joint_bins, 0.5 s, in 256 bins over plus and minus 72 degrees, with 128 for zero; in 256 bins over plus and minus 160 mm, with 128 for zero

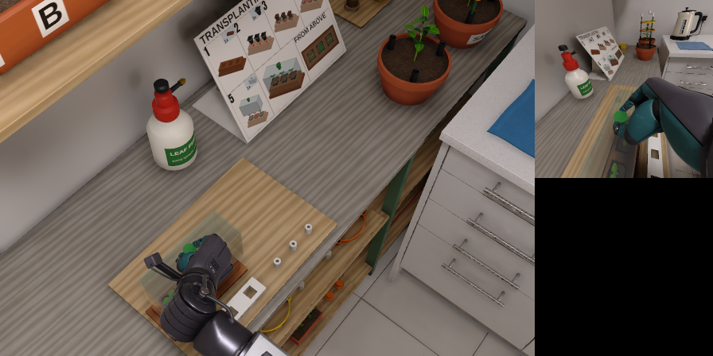R joints 1 105 174 -44 -76 113, 798 -150 199, 63 -12 -76, -19 -98 0, 4, tips 15 29 121, 16 63 122, 7 32 72, -8 28 67, -17 31 58. Torso joints 475. Base. Camera 392 208 1240, 30 -46 -84, -83 -55 0

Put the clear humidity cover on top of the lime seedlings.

128 125 123 127 130 130 0 128 128 128 128 128 128 128 129 127 128 128 128 128 129 127 128 128 128 128
